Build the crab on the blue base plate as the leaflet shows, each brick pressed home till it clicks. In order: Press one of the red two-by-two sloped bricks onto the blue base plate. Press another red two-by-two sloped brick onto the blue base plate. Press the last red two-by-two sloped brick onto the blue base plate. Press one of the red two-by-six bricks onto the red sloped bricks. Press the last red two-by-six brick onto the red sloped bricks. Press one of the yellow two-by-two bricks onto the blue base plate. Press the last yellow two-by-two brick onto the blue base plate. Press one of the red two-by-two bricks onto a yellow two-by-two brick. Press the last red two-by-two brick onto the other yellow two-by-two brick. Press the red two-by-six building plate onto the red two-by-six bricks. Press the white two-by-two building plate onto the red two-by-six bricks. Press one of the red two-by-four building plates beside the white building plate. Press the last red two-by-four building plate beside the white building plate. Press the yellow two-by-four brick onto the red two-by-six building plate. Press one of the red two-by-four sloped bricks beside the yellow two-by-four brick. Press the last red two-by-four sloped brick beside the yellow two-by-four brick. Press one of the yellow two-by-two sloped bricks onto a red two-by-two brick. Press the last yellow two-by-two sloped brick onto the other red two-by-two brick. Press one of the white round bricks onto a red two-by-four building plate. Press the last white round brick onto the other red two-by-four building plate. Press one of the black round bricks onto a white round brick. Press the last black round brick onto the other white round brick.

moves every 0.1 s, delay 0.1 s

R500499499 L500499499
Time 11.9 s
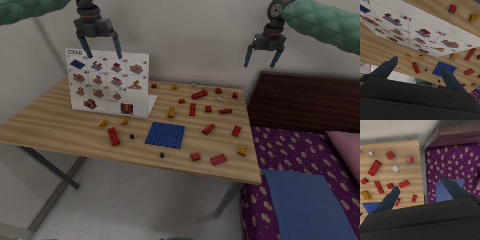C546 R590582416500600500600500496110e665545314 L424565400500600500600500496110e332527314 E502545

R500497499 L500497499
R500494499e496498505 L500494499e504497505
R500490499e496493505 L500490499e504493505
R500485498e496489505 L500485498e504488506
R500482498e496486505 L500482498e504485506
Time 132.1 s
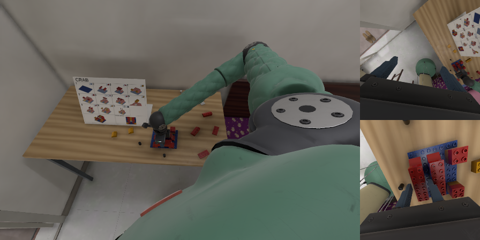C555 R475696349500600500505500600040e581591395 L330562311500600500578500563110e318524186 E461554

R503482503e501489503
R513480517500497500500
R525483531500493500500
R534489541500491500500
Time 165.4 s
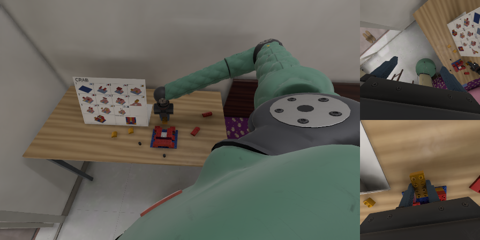C555 R476693386500600500600500500030e592586392 L330562311500600500578500563110e318524185 E461554

R498484447499503500500
R498491448499503500500e489509502
R499499449500503500500e485512502
R499506460
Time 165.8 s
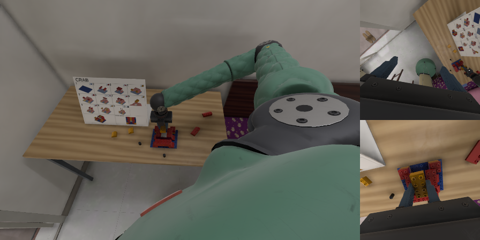C555 R475686365500600500600500496030e591588393 L330562311500600500578500563110e318524186 E461554

R500510475
R501509488
R501504496
hold
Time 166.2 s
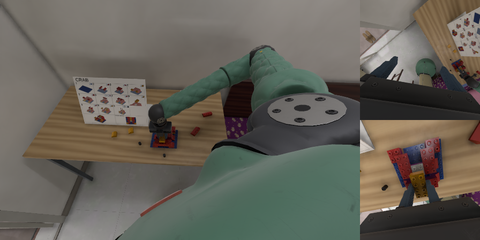C555 R475689353500600500600500495030e588593392 L330562311500600500578500563110e318524186 E461554

hold
R502504499
R503508498
R503506499
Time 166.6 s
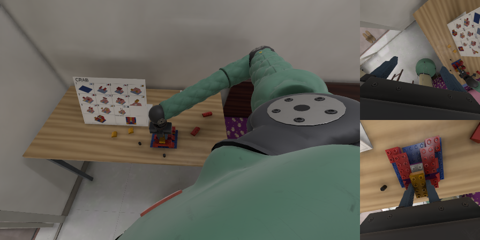C555 R475691353500600500600500495030e588593392 L330562311500600500578500563110e318524186 E461554

R501501501
R500500502
R499500500
R499500499500501500500
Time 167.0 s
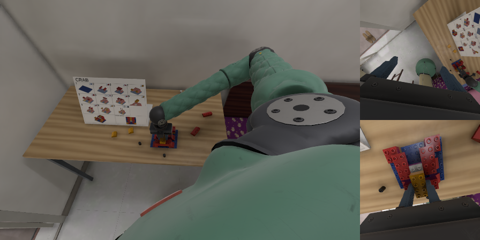C555 R475692353500600500600500495030e588594392 L330562311500600500578500563110e318524186 E461554

R500500498
R501501499
R502503499
R502507500
R502510500
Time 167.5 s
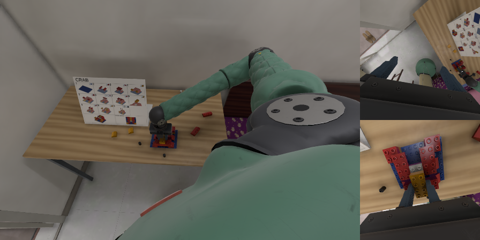C555 R475692353500600500600500494030e587595392 L330562311500600500578500563110e318524186 E461554

R502510500
R502507500
R502504500
R502500500
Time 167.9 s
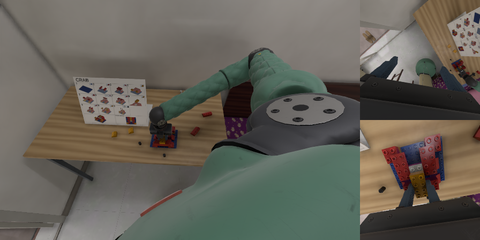C555 R475693354500600500600500494030e587595392 L330562311500600500578500563110e317524187 E461554

hold
hold
R501499499
hold
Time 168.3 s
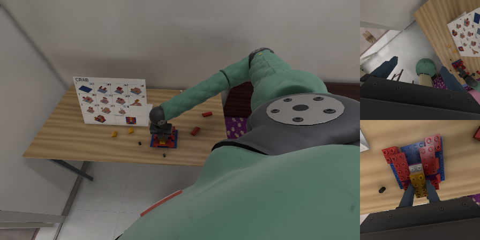C555 R475693353500600500600500494030e588595391 L330562311500600500578500563110e318524186 E461554

R501499499500500500540
R501499499500500500540
R501499499500500500539
hold
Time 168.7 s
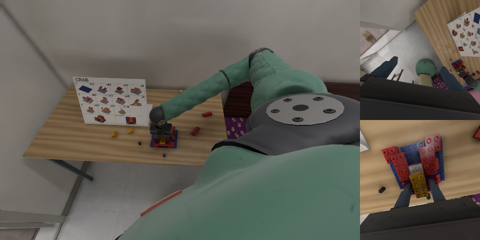C555 R475693353500600500600500494056e588595391 L330562311500600500578500563110e318524186 E461554

hold
hold
R501498499
R503491500500498500500
R507483502500496500500
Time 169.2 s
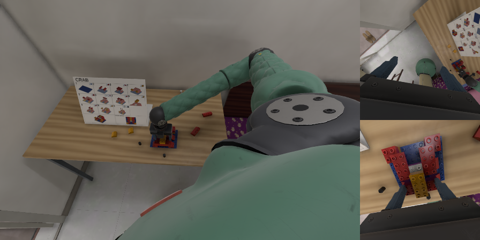C555 R475693353500600500600500494073e588595391 L330562311500600500578500563110e318524186 E461554

R520479508500489500500e517479501
R534481514500481500500e531472497
R544490517500476500500e538472492
R548498519500474500500e539475488
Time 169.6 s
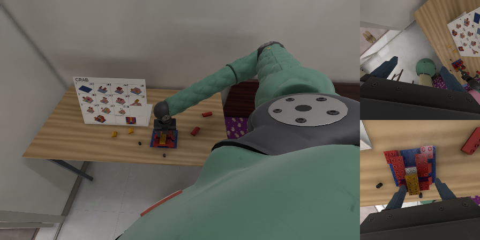C555 R483686356500600500600500509073e596587391 L330562311500600500578500563110e318524186 E461554

R548506519500474500500e537477487
R546510519500473500500
R545513518500474500500
R545515518500475499500
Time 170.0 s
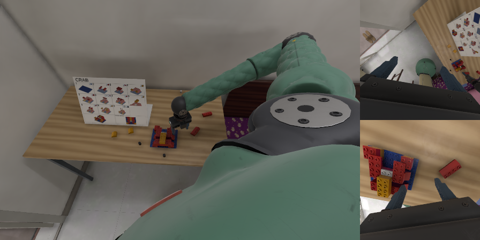C555 R502688364500600500589500547073e613576385 L330562311500600500578500563110e317524186 E461554

R542516517500476500500
R538516515500478500500
R528513510500484500500
R516509506501491500500
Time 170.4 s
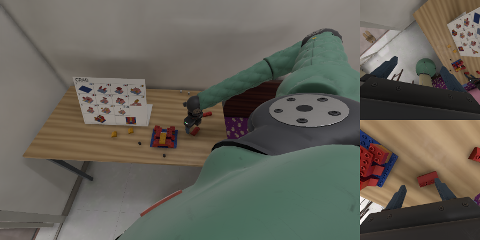C555 R520695372500600499567500574073e626571378 L330562311500600500578500563110e317524186 E461554

R508504503501496500500
hold
hold
hold
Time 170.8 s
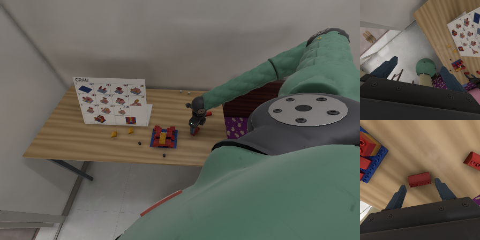C555 R524698374500600500561500580073e628570376 L330562311500600500578500563110e317524186 E461554

hold
hold
R500499498
hold
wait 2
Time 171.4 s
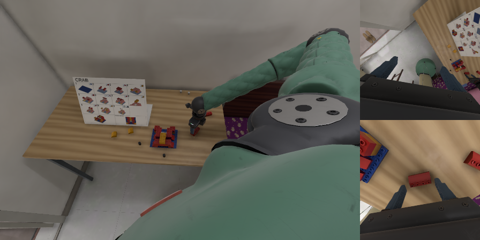C555 R524698373500600500561500580073e628570376 L330562311500600500578500563110e317524186 E461554

R499507498
R499516498
R500520499
R501517500
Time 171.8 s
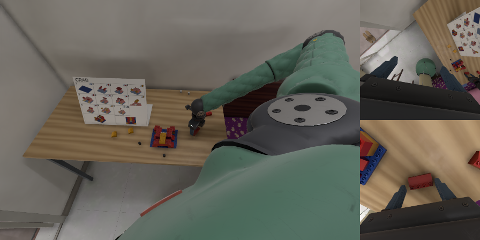C555 R524702373500600500561500579073e626572377 L330562311500600500578500563110e317524186 E461554

R500509499e489504507
R500502499e492502505
hold
hold
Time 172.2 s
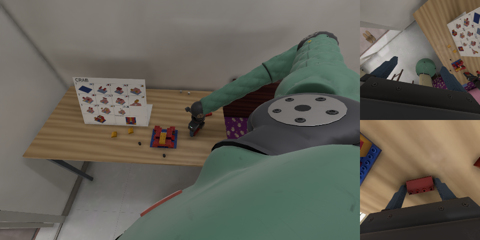C555 R524706373500600500561500579073e624573378 L330562311500600500578500563110e317524186 E461554

R500498499500500500460
R500499499500500500460
R500499499500500500460
R500499499500500500490
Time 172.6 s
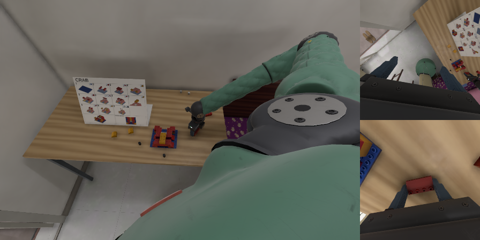C555 R524706373500600500561500579062e624574378 L330562311500600500578500563110e317524186 E461554

R500498499500500500490
R496492497500499500490
R490484495500497500500
R479476492500494500500
R467472488500491500500
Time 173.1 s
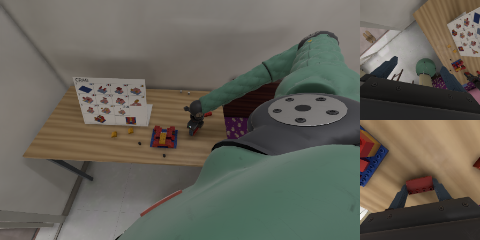C555 R521702372500600500558500581062e623573378 L330562311500600500578500563110e317524186 E461554

R459471486500488499500
R457474485500487499500e468508520
R457476485500488500500e465508520
R457477485500488500500e463508520
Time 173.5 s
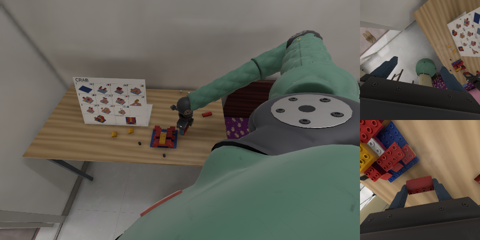C555 R504691367500600500544500590062e615575384 L330562311500600500578500563110e317524186 E461554

R457478485500487500500e459508520
R456479484500487500500e455508520
R456481484500487500500e453508519
R455482484500487500500e451507518
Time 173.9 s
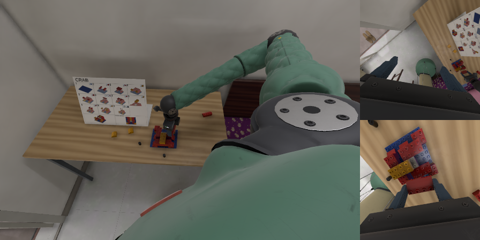C555 R486682361500600500526500596062e600578392 L330562311500600500578500563110e317524186 E461554

R454485484500487500500e447507517
R456492485500487501500
R472512489500491501500
R488529495
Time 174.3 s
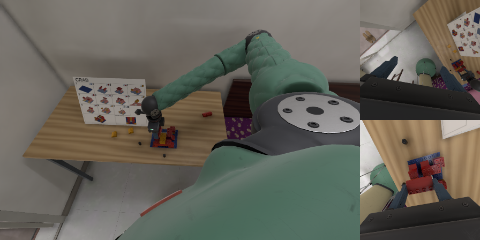C555 R468678355500600500508500600062e580581398 L330562311500600500578500563110e318524186 E461554

R499531498
R502520500
R502509500
hold
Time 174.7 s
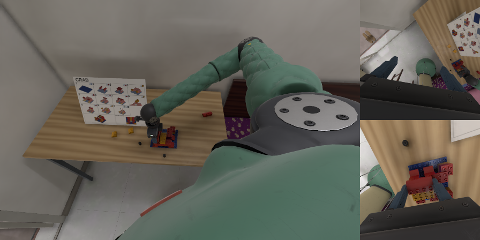C555 R466689354500600500506500600062e575587398 L331562311500600500578500563110e318524186 E461554

hold
hold
hold
hold
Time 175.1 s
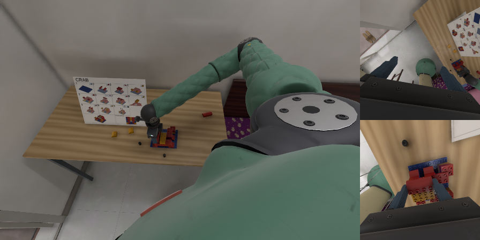C555 R466690354500600500507500600062e575588398 L330562311500600500578500563110e318524186 E461554

R502499500
hold
R502499500
hold
hold
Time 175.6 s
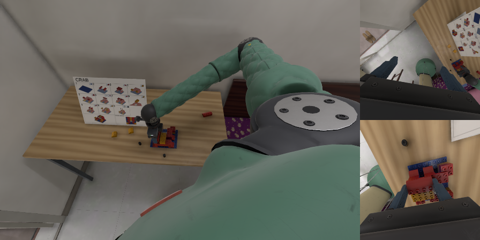C555 R466690354500600500507500600062e575587398 L330562311500600500578500563110e318524186 E461554

R503503499
R506507499
R505507498500499500500
Re494499502
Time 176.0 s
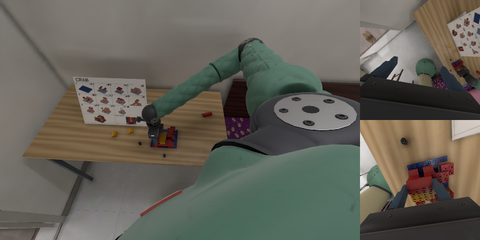C555 R467691354500600500507500600062e576588397 L330562311500600500578500563110e318524186 E461554

R502500498
hold
R502499500
R502499501
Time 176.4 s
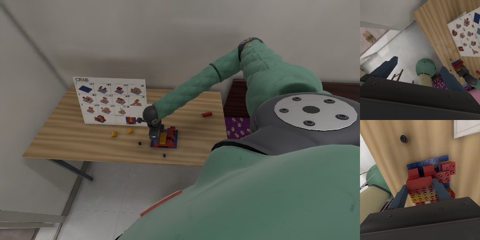C555 R468692354500600500506500600062e576588398 L330562311500600500578500563110e318524186 E461554

R502501501
R501503499
R501506499
R501509499
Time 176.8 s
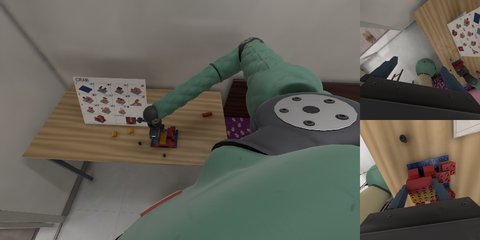C555 R468692354500600500506500600062e576588398 L330562311500600500578500563110e318524186 E461554

R501509499
hold
R501503499
R501500499
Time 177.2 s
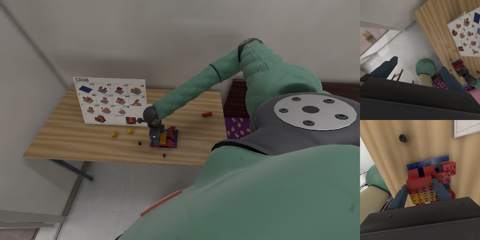C555 R468693355500600500506500600062e575588398 L330562311500600500578500563110e317524187 E461554

R501499499
hold
hold
R501499499500500500511
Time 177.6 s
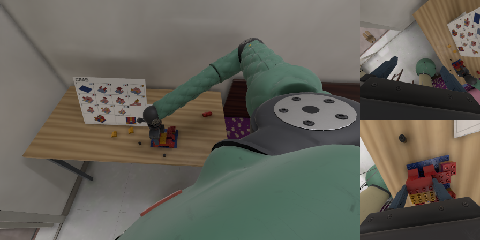C555 R468693354500600500506500600062e576588397 L330562311500600500578500563110e318524186 E461554

hold
hold
hold
R501497499
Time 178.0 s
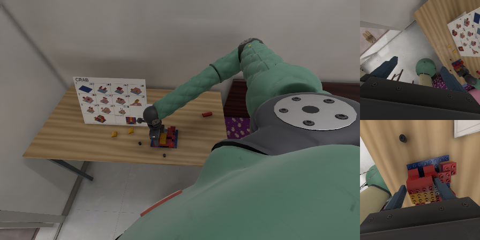C555 R468693354500600500506500600073e576588397 L330562311500600500578500563110e318524186 E461554

R501489499
R502479500
R505467503500497500500
R511461507500492500500
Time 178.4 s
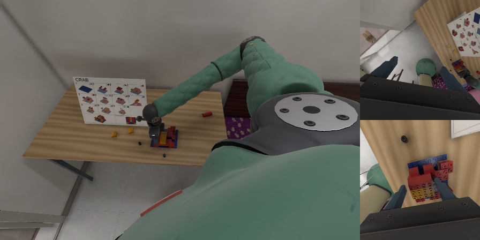C555 R469687354500600500505500600073e577586397 L330562311500600500578500563110e318524186 E461554

R525473516500483500500e526474499
R539489525500474500500e537474494
R546502531500469500500e542477490
R547506531500468500500
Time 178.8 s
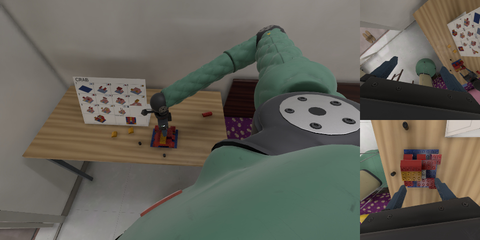C555 R480679362500600500477500597073e589576397 L330562311500600500578500563110e318524186 E461554

R547509531500468500500
R545510530500469500500
R545510530501469500500
R544510529501469500500e528486486
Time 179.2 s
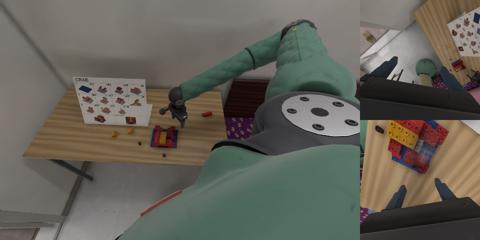C555 R499683375499600500436500577073e608569389 L330562311500600500578500563110e317524186 E461554

R544511529500469499500
R544511529500469499500
R544512529500469500500
R544512529500469500500
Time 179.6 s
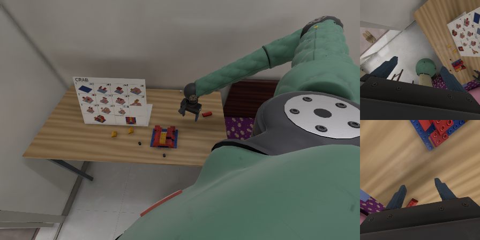C555 R517688388500600500409500541073e621563382 L330562311500600500578500563110e317524186 E461554

R543512528501469500500
R544513529501469500500
R542512527500471500500
R539511526500473500500
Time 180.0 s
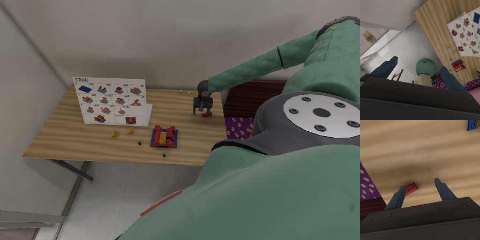C555 R535694401500600500400500497073e631561375 L330562311500600500578500563110e317524186 E461554

R528508518501480500500
R518505511501487500500
R508501504500493500500
hold
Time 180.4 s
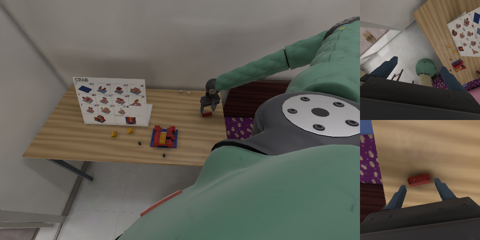C555 R546698408500600500404500472073e635560371 L330562311500600500578500563110e317524186 E461554

hold
R500498499
R500500499
R500508498501501500500e488503510
R500515498
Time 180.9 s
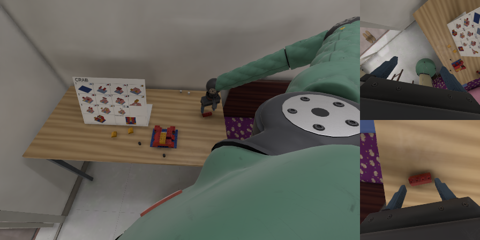C555 R546698408500600500404500471073e635560371 L330562311500600500578500563110e317524186 E461554

R499518499500501500500
R499516499
R500509498
hold
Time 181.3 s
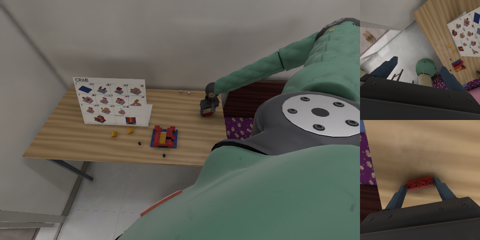C555 R546706408500600499404500472073e631562374 L330562311500600500578500563110e317524186 E461554

hold
hold
hold
hold
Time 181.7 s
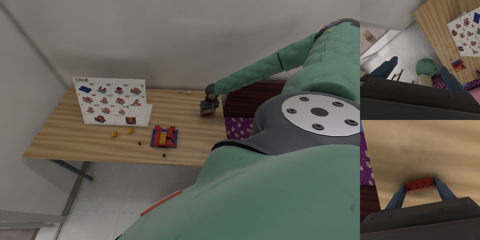C555 R546706407500600500404500472073e631562375 L330562311500600500578500563110e317524186 E461554

R499498499
R498498499
hold
hold
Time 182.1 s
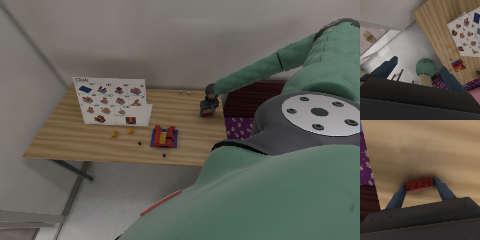C555 R546706407500600500404500472073e630562375 L330562311500600500578500563110e317524186 E461554

hold
R500498499500500500460
R500498499500500500460
R500498499501500500460
R500498499501500500460
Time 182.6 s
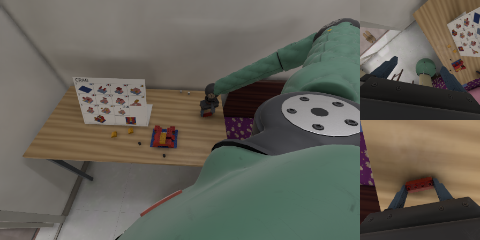C555 R546706407500600500404500472063e630562375 L330562311500600500578500563110e317524186 E461554

R500498498500500500490
R500499498500500500490
R498494497500502500490
R494487493500506500500
R484480485500514500500
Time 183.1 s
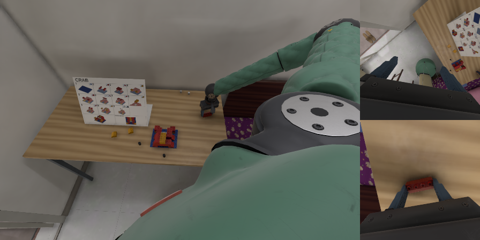C555 R546706407500600500404500473062e631562374 L330562311500600500578500563110e317524186 E461554

R472475475500524500500
R463476467500532500500
R459478463500536500500e482504514
R458481462500537499500
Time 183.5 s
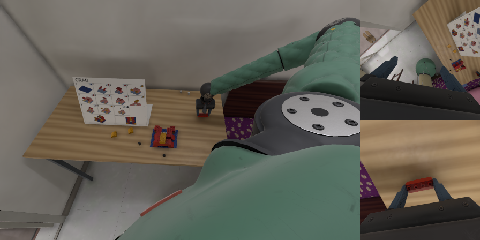C555 R535697398499600500400499505062e631562375 L330562311500600500578500563110e317524186 E461554

R458483463500536500500
R459485463500536500500
R459486461499537500500
R458487462499537500500e465514521
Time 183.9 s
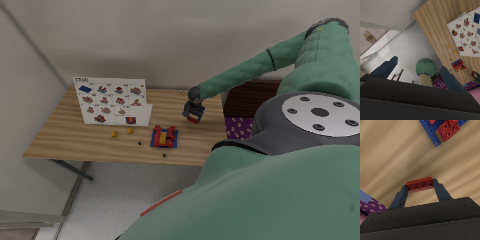C555 R518690383500600501416500555062e623564381 L330562311500600500578500563110e317524186 E461554

R458489462500537500500e461515522
R459491463500537500500e459517521
R458492462500538500500e457522519
R459495464500537500500e456524517
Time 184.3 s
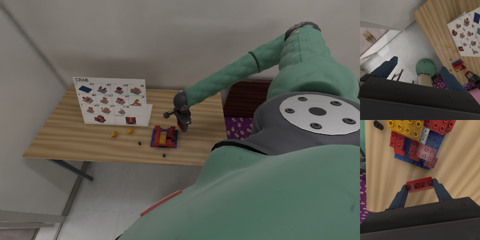C555 R500686368500600500456500590062e609570388 L330562311500600500578500563110e317524186 E461554

R463501465500534500500e456527514
R472507474500526501500e464523510
R486512486500513501500
R497512495
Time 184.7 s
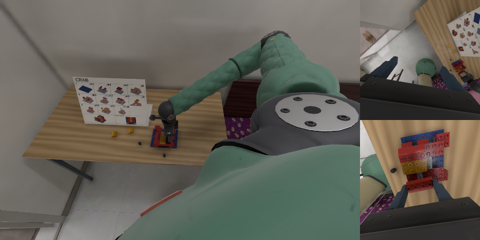C555 R485686354501600500502500600062e593580394 L330562311500600500578500563110e318524186 E461554

R501506499
hold
hold
hold
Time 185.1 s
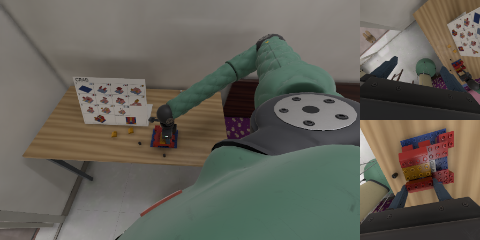C555 R484689353500600500506500600062e591582394 L330562311500600500578500563110e317524186 E461554

hold
hold
R501499499500501500500
R502499499
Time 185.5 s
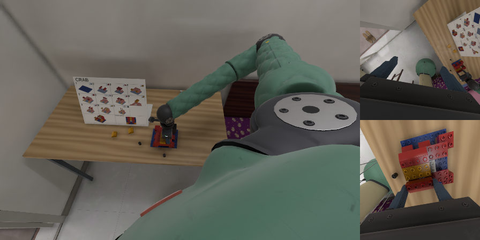C555 R484689353500600500506500600062e592582394 L330562311500600500578500563110e318524186 E461554

hold
hold
hold
R498504500500499501500
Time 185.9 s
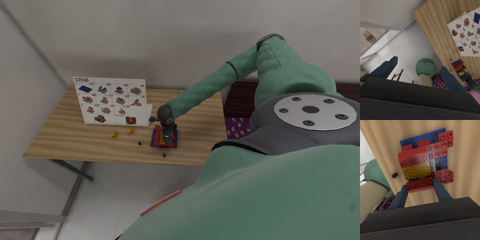C555 R484690353500600500506500600062e592582394 L330562311500600500578500563110e317524186 E461554

R496508500500499502500
R497507500
R500502501
R500500501
